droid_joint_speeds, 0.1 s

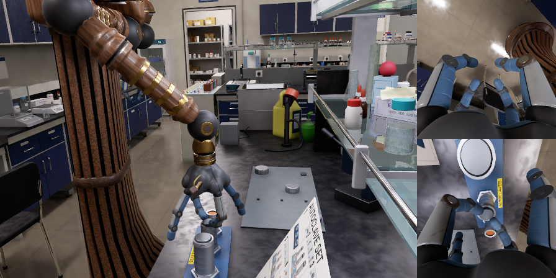R joints 99 99 -134 113 81 -46 -104, 333 -660 111, 0 0 -100, -46 89 0, 26, tips 0 -22 163, 116 0 177, 0 23 164, -116 0 177. L joints -8 -57 96 132 67 -116 108, -56 635 284, 0 0 -100, 90 -43 0, 60, tips 0 40 179, 39 0 178, 0 -39 178, -39 0 178. Torso joints 515. Base. Camera 307 -1538 606, 4 96 -27, 100 -6 -4

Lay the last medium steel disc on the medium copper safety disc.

[0.00, 0.00, 0.00, 0.00, 0.00, 0.00, 0.00, 0.85, 0.000, -0.012, 0.000, 0.000, 0.000, 0.000, 0.000, 0.010, 0.002, 0.000, 0.000, 0.000, 0.00, 0.00, 0.00, 0.00, 0.00, 0.00, 0.00, 0.70, 0.000, 0.000, 0.000, 0.000, 0.000, 0.000, 0.000, 0.000, 0.000, 0.000, 0.000, 0.000, 0.000, 0.000, 0.000, 0.00]
